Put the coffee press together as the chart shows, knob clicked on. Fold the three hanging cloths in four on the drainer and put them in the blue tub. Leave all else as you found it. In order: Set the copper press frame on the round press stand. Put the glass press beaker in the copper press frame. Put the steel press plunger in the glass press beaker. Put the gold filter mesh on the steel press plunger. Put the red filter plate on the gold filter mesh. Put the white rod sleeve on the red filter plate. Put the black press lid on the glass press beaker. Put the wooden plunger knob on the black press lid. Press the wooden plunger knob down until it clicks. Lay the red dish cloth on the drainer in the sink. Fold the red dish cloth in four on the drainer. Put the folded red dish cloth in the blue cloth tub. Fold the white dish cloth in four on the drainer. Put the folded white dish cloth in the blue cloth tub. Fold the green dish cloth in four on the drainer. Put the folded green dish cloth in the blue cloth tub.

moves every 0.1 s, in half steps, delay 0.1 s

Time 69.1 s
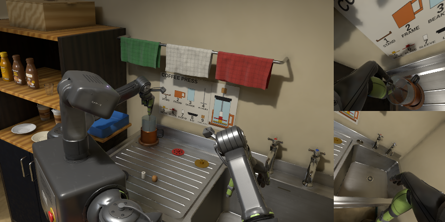C524 R563637428499600500582501558096t515488623i521606624m504606625r487607622l472604602e553626347 L481662618500600499482499402000t515464625i516445626m506455562r490458556l478458551e421630544

Lt500510499i499488499m500500502r500501502l500501501
Lt500514499i499485499m500503504r501503503l501503503
Lt500510500i500490500m500500505r500501506l500501504
Lt500503500i500496500m500500504r500500504l500500505
Lm500500506r500500503l501501504
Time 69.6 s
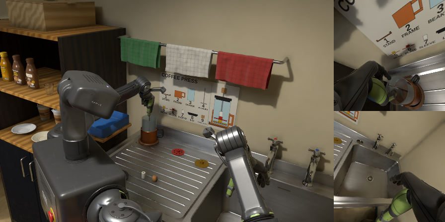C524 R563637428499600500582501558096t515488623i521606624m504606625r487607622l472604602e553626347 L481662618500600499482499402018t515477624i515431625m506456567r490460561l478460554e421630544

Lm500500503r500500502l501501503
Lm500500502r500500502l501501503
Lm500500502r500500502l500500502
Lm500500502r500500502
Lm500500502r500500502
Lm500500502
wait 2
L498484495
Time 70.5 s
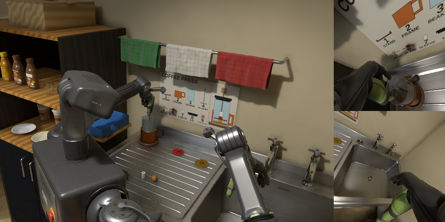C524 R563637428499600500582501558096t515488623i521606624m504606625r487607622l472604602e553626347 L482662618500600499482499402017t515476624i515430625m506457574r490460566l478461559e421630544

L498470495
L498460495
L500458496
L500458496
L498462495
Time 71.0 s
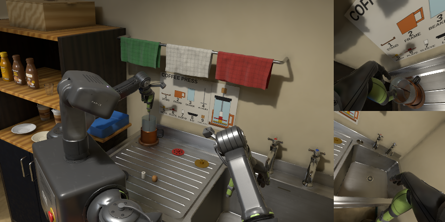C524 R563637428499600500582501558096t515488623i521606624m504606625r487607622l472604602e553626347 L482654617500600499482499402017t515476624i515430625m506457574r490460566l478461559e423627544

L497474497
L499490497
hold
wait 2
Lt499504501i500495501m500500504
Lt499515503i501485503m499495523
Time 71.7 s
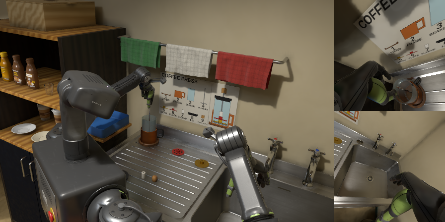C524 R563637428499600500582501558096t515488623i521606624m504606625r487607622l472604602e553626347 L481650617500600499482499402017t515476624i515430625m506457574r490460566l478461559e423625544

Lt500527501i504473501m498472543
Lt500529498i505472498m497451542
Lt500521496i506481496m499446524
Li505492498m503468506
Lt500504499m503483500
